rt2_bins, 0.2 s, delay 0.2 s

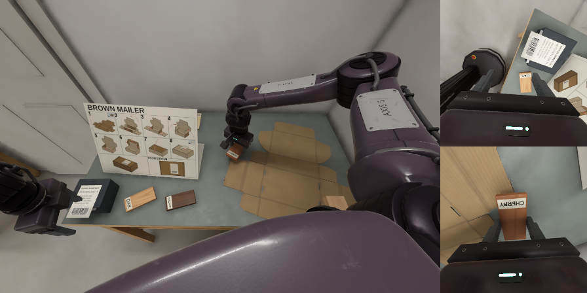R 503 -251 58, 9 -12 -99, 81 58 0, 55. L 376 323 175, 0 0 -100, 100 -8 0, 82. Base. Head -20 54. Camera 123 -25 672, 54 -20 -81, -34 -94 0

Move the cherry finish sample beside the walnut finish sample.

0 99 156 132 128 128 107 162 128 128 128 128 128 128 65 128 128 128 128 128
